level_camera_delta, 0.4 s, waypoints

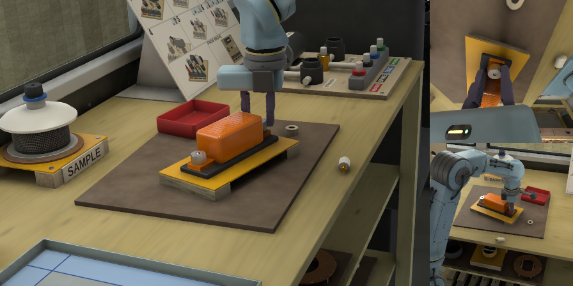R 62 402 1082, -1 100 1, 98 1 -18, 27. Camera 1331, -2 38 93, 100 6 0

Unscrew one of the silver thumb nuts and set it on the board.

R500501495500544500500
